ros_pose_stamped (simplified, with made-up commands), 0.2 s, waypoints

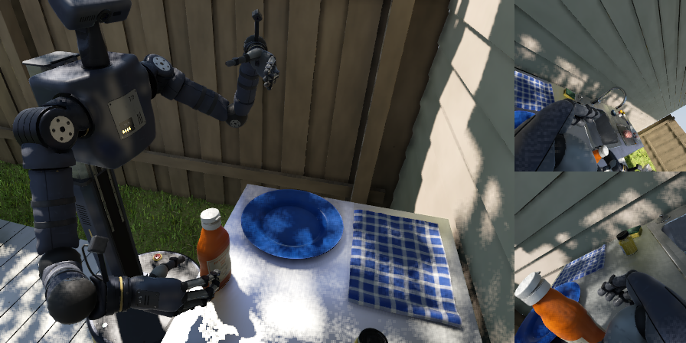R 509 -345 113, 15 92 -37, 99 -16 0, 73, tips 15 4 125, 21 92 126, 4 93 126, -12 90 122, -27 93 108. L 469 81 397, -23 -97 -4, -97 23 8, 96, tips 15 12 123, 21 -106 124, 4 -106 125, -13 -107 122, -28 -104 102. Camera 775 -731 655, -27 78 -56, 94 33 0
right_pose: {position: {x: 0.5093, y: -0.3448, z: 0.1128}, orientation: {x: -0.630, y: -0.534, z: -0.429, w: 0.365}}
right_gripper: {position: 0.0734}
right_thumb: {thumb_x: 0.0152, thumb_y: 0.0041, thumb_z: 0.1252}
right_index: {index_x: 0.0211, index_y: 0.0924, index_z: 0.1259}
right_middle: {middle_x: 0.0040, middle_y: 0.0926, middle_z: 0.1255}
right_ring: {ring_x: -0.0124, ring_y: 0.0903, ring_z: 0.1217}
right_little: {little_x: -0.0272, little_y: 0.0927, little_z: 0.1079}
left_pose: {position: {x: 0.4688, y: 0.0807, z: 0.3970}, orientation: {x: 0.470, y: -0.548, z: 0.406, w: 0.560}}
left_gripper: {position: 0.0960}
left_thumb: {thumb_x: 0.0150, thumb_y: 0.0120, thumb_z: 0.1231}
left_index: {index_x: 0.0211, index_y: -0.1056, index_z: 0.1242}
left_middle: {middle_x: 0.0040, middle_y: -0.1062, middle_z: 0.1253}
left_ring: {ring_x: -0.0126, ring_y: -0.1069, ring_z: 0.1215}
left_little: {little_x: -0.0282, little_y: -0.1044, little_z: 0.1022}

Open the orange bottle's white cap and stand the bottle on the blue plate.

right_pose: {position: {x: 0.5143, y: -0.3081, z: 0.1046}, orientation: {x: -0.633, y: -0.533, z: -0.430, w: 0.362}}
right_gripper: {position: 0.0671}
right_thumb: {thumb_x: 0.0152, thumb_y: 0.0051, thumb_z: 0.1242}
right_index: {index_x: 0.0211, index_y: 0.0894, index_z: 0.1249}
right_middle: {middle_x: 0.0040, middle_y: 0.0876, middle_z: 0.1245}
right_ring: {ring_x: -0.0124, ring_y: 0.0865, ring_z: 0.1217}
right_little: {little_x: -0.0272, little_y: 0.0877, little_z: 0.1089}
left_pose: {position: {x: 0.4687, y: 0.0813, z: 0.3971}, orientation: {x: 0.470, y: -0.548, z: 0.406, w: 0.560}}
